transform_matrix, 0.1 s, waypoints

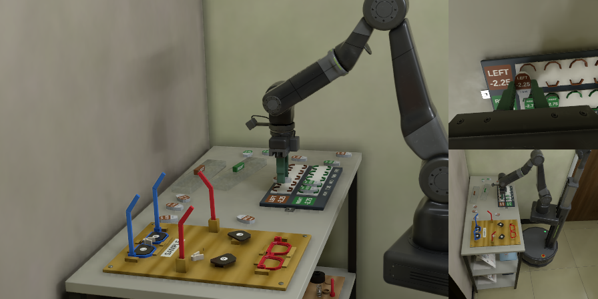R 486 52 59, 0 1 -100, 26 -96 -1, 27. Base. Camera -450 1749 720, 53 -80 -29, -84 -54 -4
matrix: 0.965 0.263 0.001 0.486 0.263 -0.965 0.008 0.052 0.003 -0.008 -1.000 0.059; gripper: 0.027
base: 0.000 0.000 0.000

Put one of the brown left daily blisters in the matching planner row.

matrix: 0.966 0.257 0.001 0.491 0.257 -0.966 0.004 0.041 0.002 -0.004 -1.000 0.050; gripper: 0.024
